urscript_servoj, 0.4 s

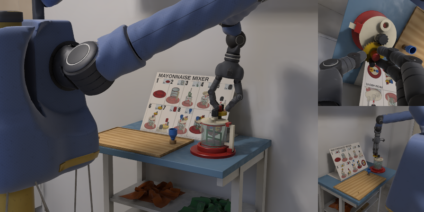R joints 136 49 -134 113 -71 32 29, 662 -341 183, -11 12 -99, -47 87 15, 21, tips 0 -22 177, 15 23 178, -15 22 178. Torso joints 566. Camera -806 -1283 514, 74 64 -19, 66 -75 0
servoj([2.3719, 0.8613, -2.3305, 1.9792, -1.2366, 0.5560, 0.5105])
rq_move(220)
set_thumb([0.000, -0.022, 0.177])
set_index([0.015, 0.023, 0.178])
set_middle([-0.015, 0.022, 0.178])
set_torso([0.566])

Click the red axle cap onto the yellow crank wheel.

servoj([2.3744, 0.8613, -2.3306, 1.9777, -1.2400, 0.5577, 0.5077])
rq_move(224)
set_index([0.015, 0.019, 0.177])
set_middle([-0.015, 0.019, 0.178])
